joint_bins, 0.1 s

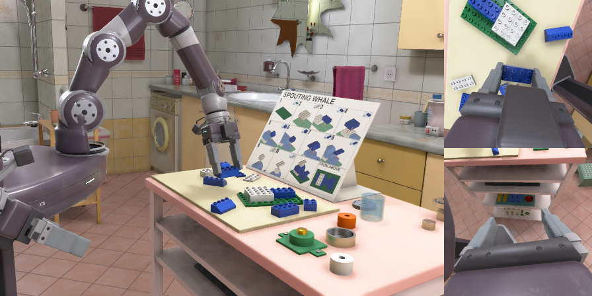R joints 56 22 16 143 65 54 -4, 274 -212 93, 42 70 -58, 87 -49 5, 94. L joints 40 22 13 113 42 34 -115, 398 360 81, 30 -24 -92, -63 -78 -1, 62. Torso joints 668. Base. Camera 692 -800 391, -25 94 -21, 96 26 2

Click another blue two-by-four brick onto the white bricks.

128 128 128 128 128 128 128 255 117 139 124 114 119 136 131 141 128 128 128 128
